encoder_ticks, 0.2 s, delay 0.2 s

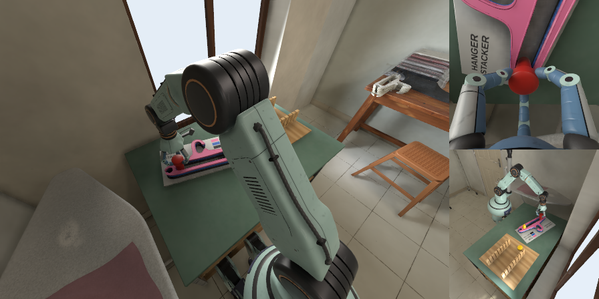R joints -7 27 91 -1 51 -144, 513 61 99, 0 0 -100, -87 49 0, 43, tips 0 -29 146, 25 14 146, -26 15 145. Torso joints 182. Base. Camera 41 163 668, 52 -40 -75, -61 -80 0
1973,2361,3079,2032,2632,415,43,0,-29,146,25,14,146,-26,15,145,182,0,0,2048

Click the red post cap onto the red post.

1974,2360,3081,2032,2629,415,54,0,-36,146,31,18,146,-32,19,146,182,0,0,2048
